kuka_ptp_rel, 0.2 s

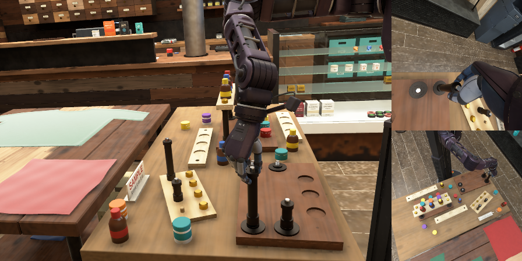R joints 93 33 -122 96 69 -50 66, 507 -107 155, -31 -3 -95, 94 13 -31, 11, tips 12 22 104, 14 55 105, 5 38 53, -8 35 48, -18 34 44. Torso joints 778. Base. Camera 916 335 477, -50 -80 -34, -83 55 -7

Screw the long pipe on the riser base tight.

PTP_REL {A1 -0.39, A2 -1.90, A3 1.42, A4 0.32, A5 -0.82, A6 -9.76, A7 24.84}
GRIP(0.0)
SET_torso({t1 -2.6})
